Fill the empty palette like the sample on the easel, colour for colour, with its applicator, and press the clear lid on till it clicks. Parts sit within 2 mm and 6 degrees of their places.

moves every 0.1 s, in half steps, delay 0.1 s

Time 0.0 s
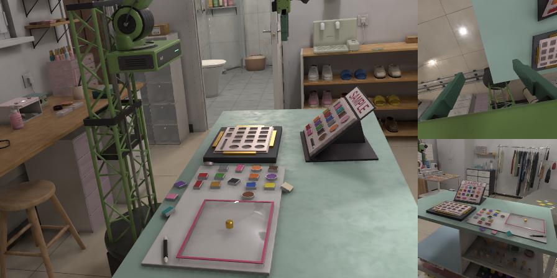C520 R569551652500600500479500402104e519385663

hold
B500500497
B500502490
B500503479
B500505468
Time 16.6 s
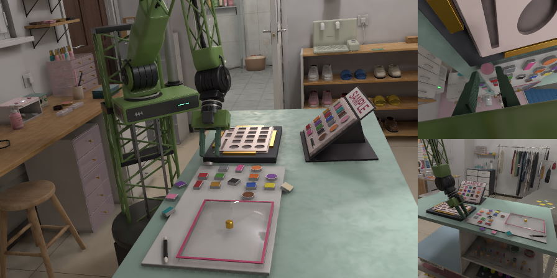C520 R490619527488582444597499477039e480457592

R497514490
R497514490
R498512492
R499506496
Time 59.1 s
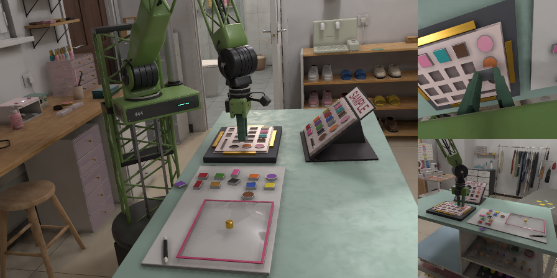C520 R519614548500600499478499403025e483453597

R518514534
R506512515
hold
hold
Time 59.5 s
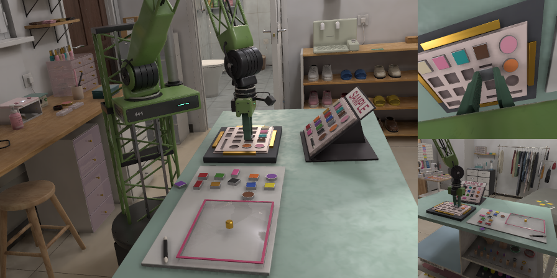C520 R522617555500600500478500403025e487453601

hold
R502506499
R502512501
R502514499
R500510500
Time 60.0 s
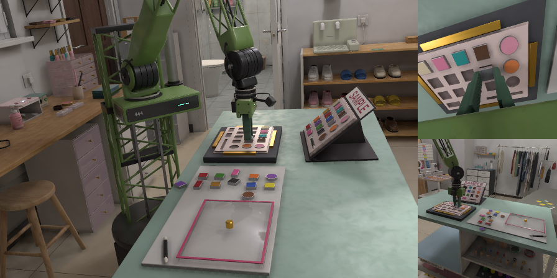C520 R522618555500600500478500403025e488454600

R500508500
R500508500
R500508500
hold
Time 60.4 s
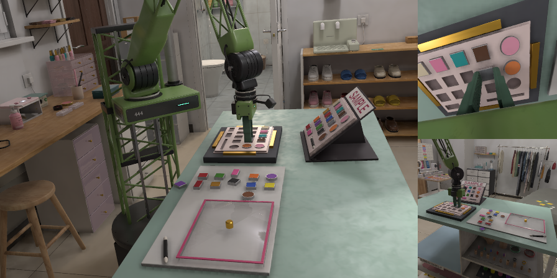C520 R522619555500600500478500403025e488455600

hold
hold
R500500500500500500510
R500500500500500500505
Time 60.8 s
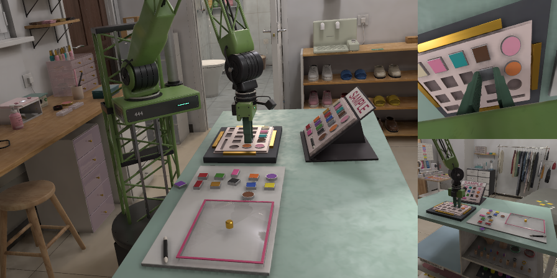C520 R522620555500600500478500403025e489455599

hold
R501504502
hold
hold
R500496500
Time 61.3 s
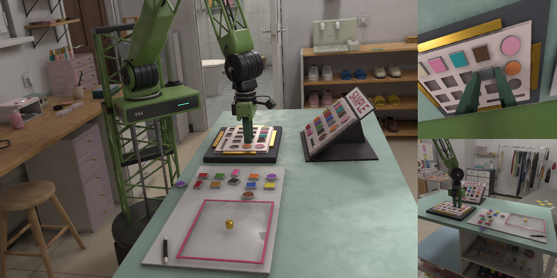C520 R522620555500600500478500403030e489455599

R500484500
R499476482
R497478447500498500500
R495488416
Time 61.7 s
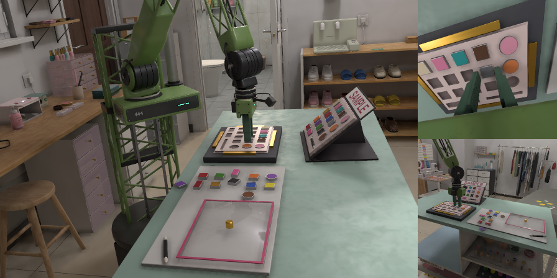C520 R522617553500600500478500403030e487454600

R494496400500496500500
R494500393
R493500390498498501500
R492500392498496501500
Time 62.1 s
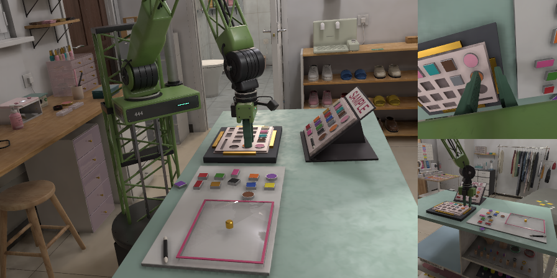C520 R521615533500600500480500402030e483459591

R492500392
R494500391500496500500
R493500390
R494502393498498499500
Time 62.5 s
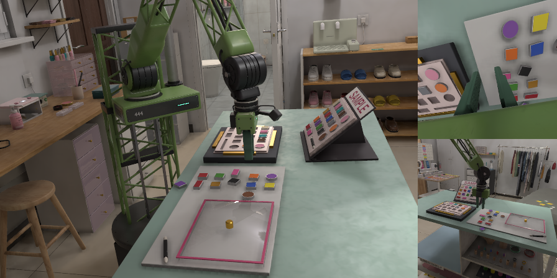C520 R519615509499600501483501401030e480469579

R495504402498496499500
R496506422
R496514449
R499512473
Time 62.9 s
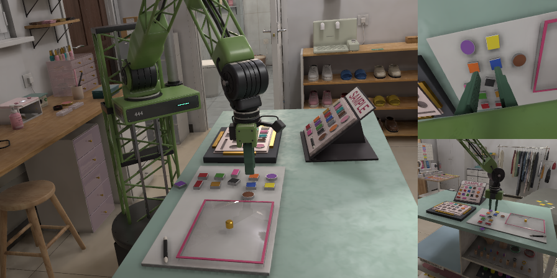C520 R518616488500600500485500401030e478480569

R499508490
R499502498
hold
hold
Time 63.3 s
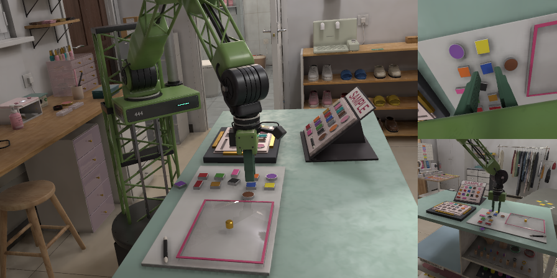C520 R517617484500600500485500401030e478483566

R501516502500498500505
R502530501
R502532499
R500524500
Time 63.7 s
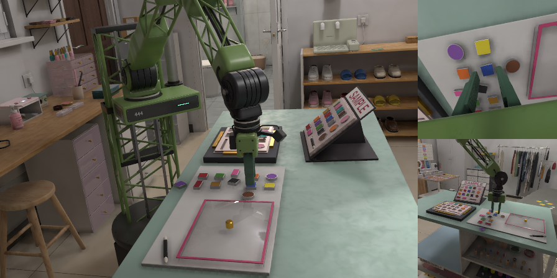C520 R518621484500600500486500401035e479485565

hold
R500504500
hold
hold
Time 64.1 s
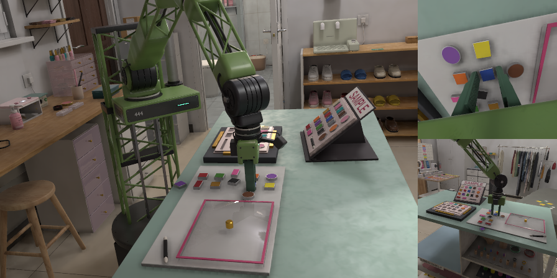C520 R518624484500600500486500401035e479486564

R500500500500500500465
hold
hold
hold
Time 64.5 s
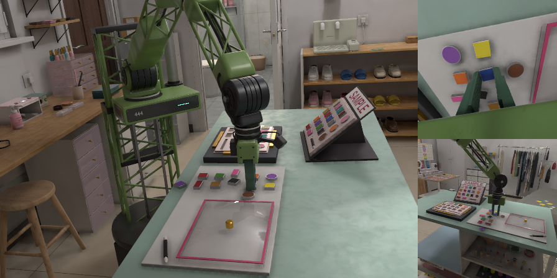C520 R518624484500600500486500401026e479486564

hold
hold
R500498500
R500486500
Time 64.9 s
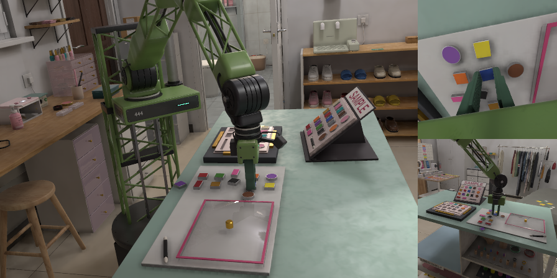C520 R518624484500600500486500401025e479486564

R501470504
R502460529
R504460557
R508470585500502500500
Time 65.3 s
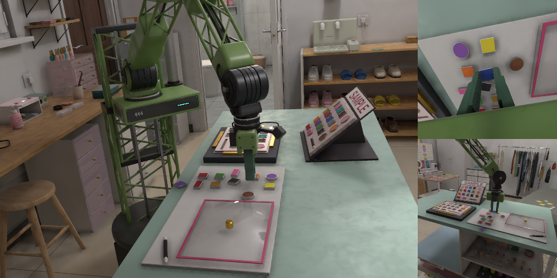C520 R518617488500600500486500401025e479482567

R508486602502504501500
R507494606502504501500
R508496608
R508498608500502500500
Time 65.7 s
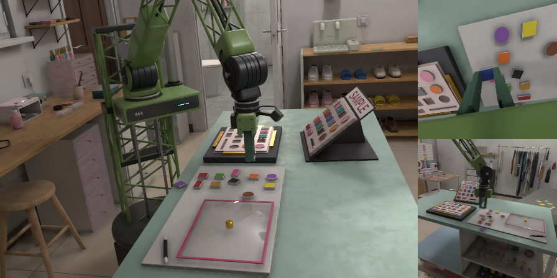C520 R520614510500600500483500401025e480469579

R508500608500504500500
R508500608502504499500
R510500607
R510500607502504501500
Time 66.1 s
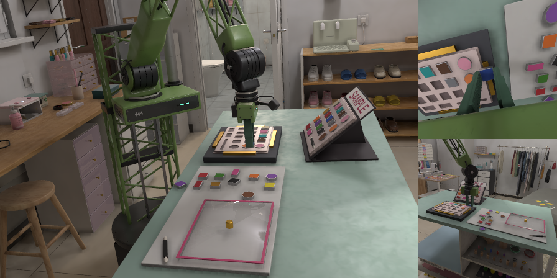C520 R522614534500600499481499402025e483459591

R508500608
R506502602500502500500
R507504590500502500500
R506508565
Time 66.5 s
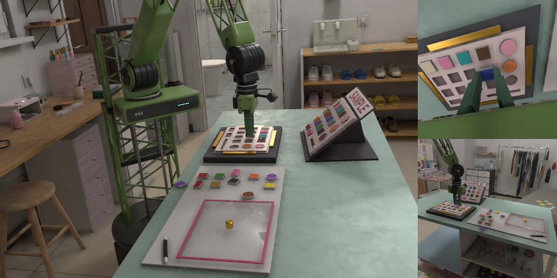C520 R524614557500600499479499402025e487452603

R503514539502502499500
R501510516
hold
hold
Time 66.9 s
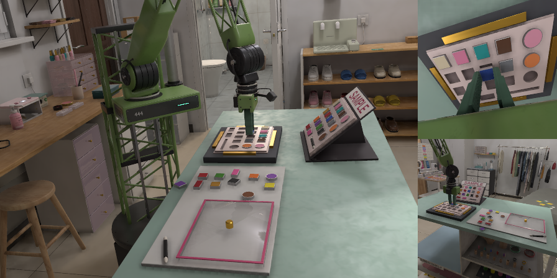C520 R524616564500600500478500402025e490451606

R502506499
R502512499
R502514499
R500512500
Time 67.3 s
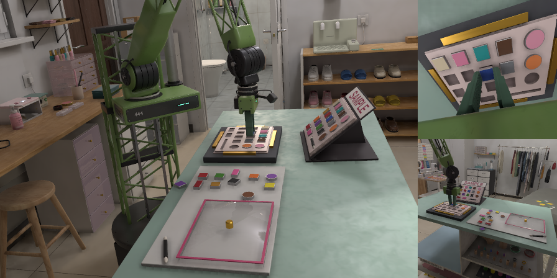C520 R525618564500600500478500402025e490452606

R500508500
R500508500
hold
hold
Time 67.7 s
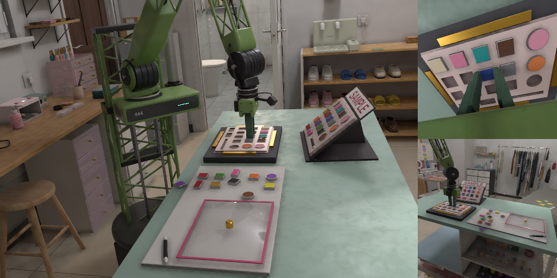C520 R525620564500600500478500402025e491453604

R500500500500500500510
R500500500500500500505
hold
hold
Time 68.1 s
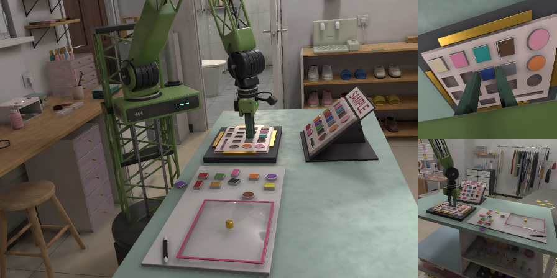C520 R525620565500600500478500402030e491453605

R499500498
R499490498
R496478495
R482476472
R463484442
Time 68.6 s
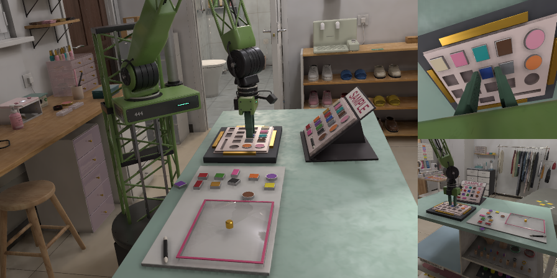C520 R524617564500600500478500402030e490452606

R450494421
R446496412500498500500
R443500408
R441500409
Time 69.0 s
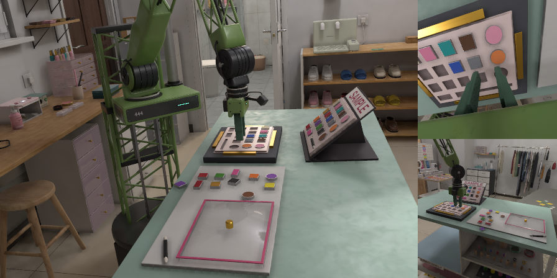C520 R514615548500600500479500402030e481452598

R441500409
R441500409498498501500
R443500408
R443500408
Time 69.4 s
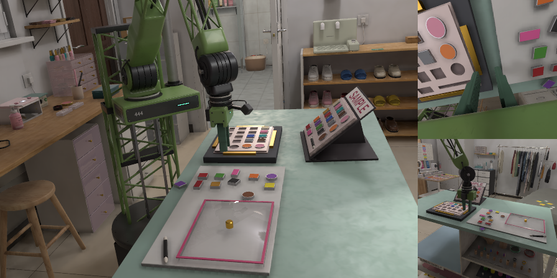C520 R501615528500600500480500402030e471457587

R446502413
R451506423500498500500
R466510445
R478512467
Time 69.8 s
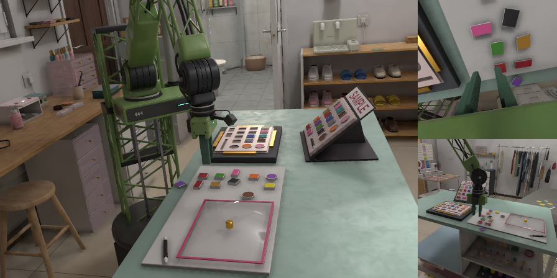C520 R489615509500600500480500402030e462462577

R492510486
hold
hold
hold
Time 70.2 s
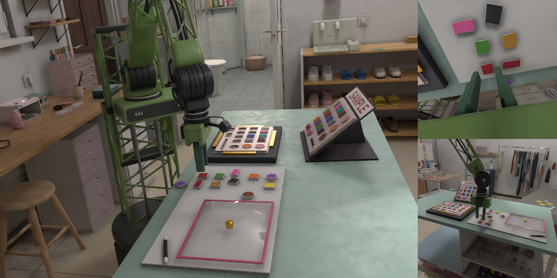C520 R486617505500600500481500402030e461465574

R500516500500500500505
R498532499
R498534499
R500522500
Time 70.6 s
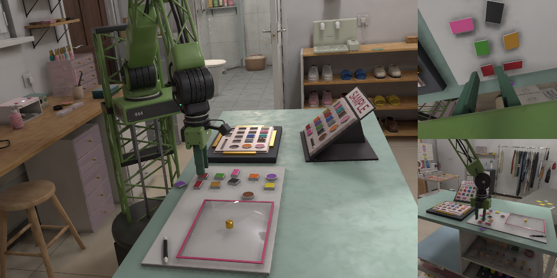C520 R486621505500600500481500402035e461467572

R500510500
R500504500
hold
hold
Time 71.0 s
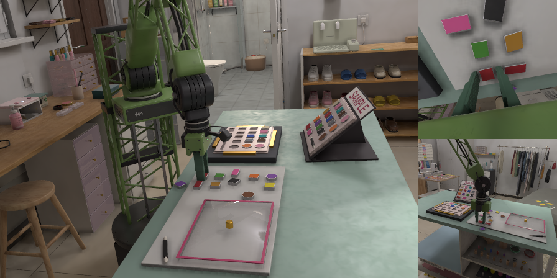C520 R486624505500600500481500402035e462469571

R500500500498500501465
hold
hold
hold
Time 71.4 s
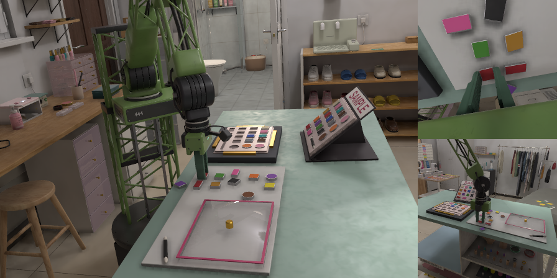C520 R486624505500600499481499402026e462468571

hold
hold
R500498500
R500486500
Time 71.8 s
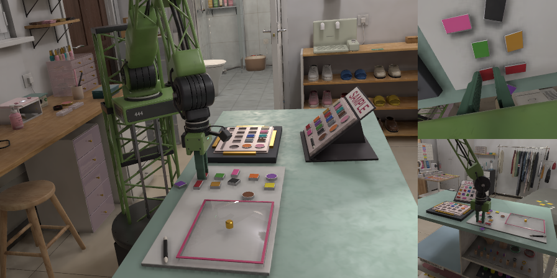C520 R486624505500600499481499402025e462469571

R503470503
R515460525
R529460550
R542470573502502501500
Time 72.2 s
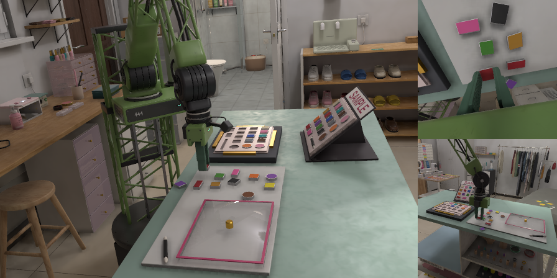C520 R488617508500600499481499402025e462464575

R550486588
R554496593
R552498595500500500500
R552498593
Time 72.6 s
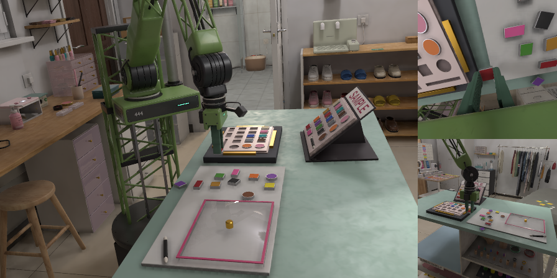C520 R499614527499600500480500402025e469457586

R554500593
R554500593502502499500
R554500595
R554500595
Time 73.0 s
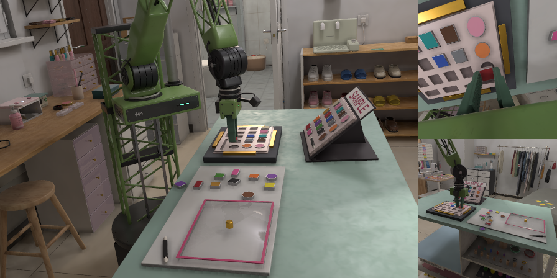C520 R511614548499600500479499402025e478452597

R554502593
R549500586
R545504579500502500500
R533510557
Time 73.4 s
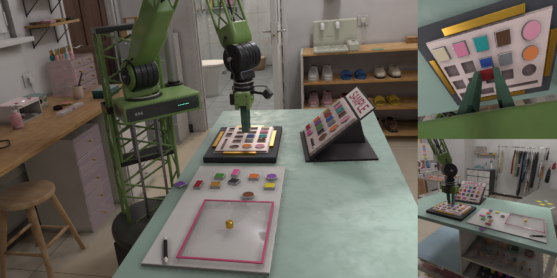C520 R523614568499600500479499402025e488449608

R520514534
R508510514
hold
hold
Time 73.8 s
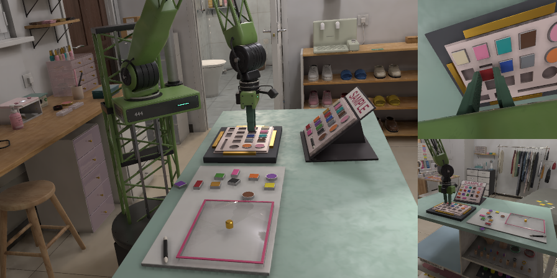C520 R527617574499600500478499403025e493449612

hold
R499506498
R499510498501500498500
R500512500
R498510501
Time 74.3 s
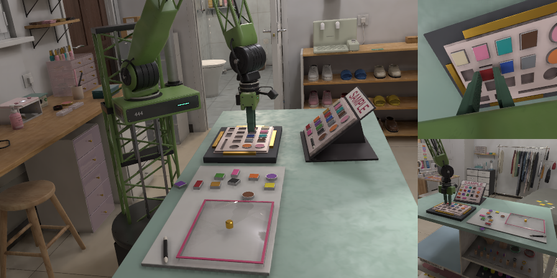C520 R527618574500600500478500402025e493450611

R500508500
R500506500
R500504500
hold
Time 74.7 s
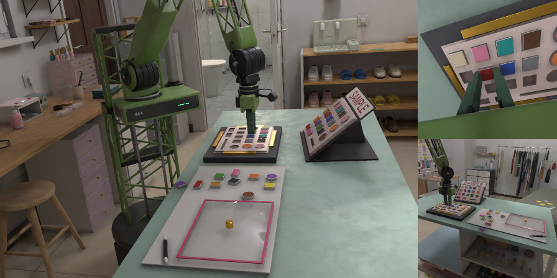C520 R526619574501600500478500402025e494451610

hold
R500500500500500500510
R500500500500500500505
hold
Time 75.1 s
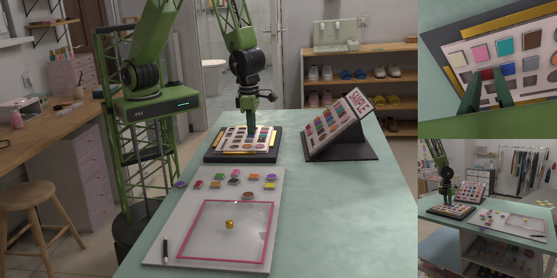C520 R526620574501600500478500402028e494451609

hold
R500500500
R500488500
R498478494
